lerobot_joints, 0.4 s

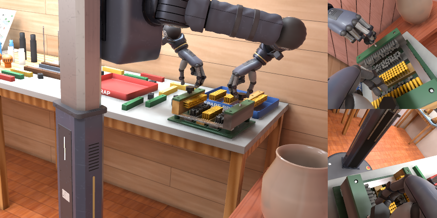R joints 77 50 -93 91 118 -85 -106, 439 -228 142, 1 0 -100, -79 62 0, 27, tips 15 25 124, 24 66 125, 7 68 125, -10 43 56, -22 41 51. L joints 92 30 -118 120 55 -33 35, 390 -9 140, 0 1 -100, -31 95 1, 46, tips 15 -16 125, 24 -77 125, 6 -78 125, -10 -40 66, -22 -39 60. Torso joints 740. Base. Camera -775 -1063 561, 66 68 -32, 73 -68 6
{"right_j1.pos": 77.2, "right_j2.pos": 50.2, "right_j3.pos": -93.5, "right_j4.pos": 90.6, "right_j5.pos": 117.7, "right_j6.pos": -85.3, "right_j7.pos": -106.2, "right_grip.pos": 28, "right_thumb_x.pos": 15.3, "right_thumb_y.pos": 25.1, "right_thumb_z.pos": 124.3, "right_index_x.pos": 24.3, "right_index_y.pos": 66.4, "right_index_z.pos": 125.2, "right_middle_x.pos": 6.9, "right_middle_y.pos": 67.6, "right_middle_z.pos": 125.5, "right_ring_x.pos": -10.0, "right_ring_y.pos": 42.9, "right_ring_z.pos": 56.0, "right_little_x.pos": -21.7, "right_little_y.pos": 41.5, "right_little_z.pos": 50.7, "left_j1.pos": 92.3, "left_j2.pos": 30.1, "left_j3.pos": -117.7, "left_j4.pos": 120.4, "left_j5.pos": 55.3, "left_j6.pos": -33.4, "left_j7.pos": 35.4, "left_grip.pos": 48, "left_thumb_x.pos": 15.0, "left_thumb_y.pos": -16.1, "left_thumb_z.pos": 124.6, "left_index_x.pos": 23.8, "left_index_y.pos": -77.4, "left_index_z.pos": 125.1, "left_middle_x.pos": 5.9, "left_middle_y.pos": -77.7, "left_middle_z.pos": 125.3, "left_ring_x.pos": -9.9, "left_ring_y.pos": -40.0, "left_ring_z.pos": 66.1, "left_little_x.pos": -21.7, "left_little_y.pos": -38.6, "left_little_z.pos": 59.9, "t1.pos": 739.7, "forward.pos": 0.0, "left.pos": 0.0, "turn_left.pos": 0.0}

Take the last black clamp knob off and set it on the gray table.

{"right_j1.pos": 77.0, "right_j2.pos": 50.0, "right_j3.pos": -93.5, "right_j4.pos": 90.4, "right_j5.pos": 117.6, "right_j6.pos": -85.1, "right_j7.pos": -106.2, "right_grip.pos": 12, "right_thumb_x.pos": 16.2, "right_thumb_y.pos": 36.9, "right_thumb_z.pos": 121.4, "right_index_x.pos": 23.3, "right_index_y.pos": 61.7, "right_index_z.pos": 124.1, "right_middle_x.pos": 6.8, "right_middle_y.pos": 60.6, "right_middle_z.pos": 123.4, "right_ring_x.pos": -10.1, "right_ring_y.pos": 43.2, "right_ring_z.pos": 55.8, "right_little_x.pos": -21.3, "right_little_y.pos": 41.5, "right_little_z.pos": 50.6, "left_j1.pos": 96.6, "left_j2.pos": 27.0, "left_j3.pos": -122.7, "left_j4.pos": 111.9, "left_j5.pos": 98.2, "left_j6.pos": -24.2, "left_j7.pos": -20.6, "left_grip.pos": 48, "left_thumb_x.pos": 15.1, "left_thumb_y.pos": -16.0, "left_thumb_z.pos": 124.6, "left_index_x.pos": 23.7, "left_index_y.pos": -77.7, "left_index_z.pos": 125.1, "left_middle_x.pos": 5.9, "left_middle_y.pos": -77.8, "left_middle_z.pos": 125.2, "left_ring_x.pos": -10.0, "left_ring_y.pos": -40.1, "left_ring_z.pos": 65.4, "left_little_x.pos": -21.5, "left_little_y.pos": -38.6, "left_little_z.pos": 60.0, "t1.pos": 742.3, "forward.pos": 0.2, "left.pos": 0.0, "turn_left.pos": 0.0}
